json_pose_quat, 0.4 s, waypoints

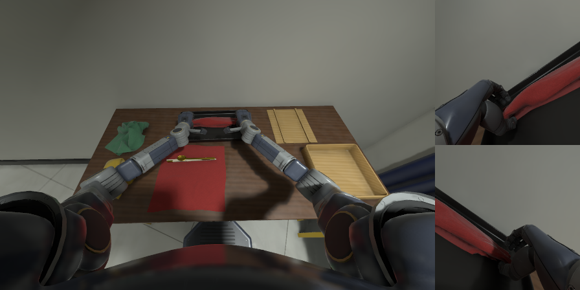R 682 -116 35, 47 5 -88, 88 4 47, 34, tips 15 22 124, 21 72 125, 4 71 125, -13 73 121, -27 74 109. L 670 150 34, 47 -2 -88, -88 -4 -47, 35, tips 15 -22 125, 21 -72 125, 4 -72 125, -12 -72 122, -28 -74 109. Base. Head 0 57. Camera 104 0 673, 54 0 -84, 0 -100 0
{"right": {"position": [0.682, -0.116, 0.035], "rotation": [0.158, 0.669, 0.702, 0.186], "gripper": 0.034, "thumb": [0.015, 0.022, 0.124], "index": [0.021, 0.072, 0.125], "middle": [0.004, 0.071, 0.125], "ring": [-0.013, 0.073, 0.121], "little": [-0.027, 0.074, 0.109]}, "left": {"position": [0.670, 0.150, 0.034], "rotation": [0.162, -0.696, 0.675, -0.184], "gripper": 0.035, "thumb": [0.015, -0.022, 0.125], "index": [0.021, -0.072, 0.125], "middle": [0.004, -0.072, 0.125], "ring": [-0.012, -0.072, 0.122], "little": [-0.028, -0.074, 0.109]}, "base": [0.000, 0.000, 0.000], "head": [0.002, 0.999]}

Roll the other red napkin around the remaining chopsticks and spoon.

{"right": {"position": [0.677, -0.118, 0.057], "rotation": [0.145, 0.673, 0.705, 0.173], "gripper": 0.041, "thumb": [0.015, 0.018, 0.124], "index": [0.021, 0.075, 0.125], "middle": [0.004, 0.074, 0.125], "ring": [-0.013, 0.075, 0.121], "little": [-0.027, 0.077, 0.109]}, "left": {"position": [0.665, 0.152, 0.055], "rotation": [0.145, -0.701, 0.679, -0.166], "gripper": 0.041, "thumb": [0.015, -0.018, 0.124], "index": [0.021, -0.075, 0.125], "middle": [0.004, -0.075, 0.125], "ring": [-0.012, -0.076, 0.122], "little": [-0.028, -0.077, 0.109]}}
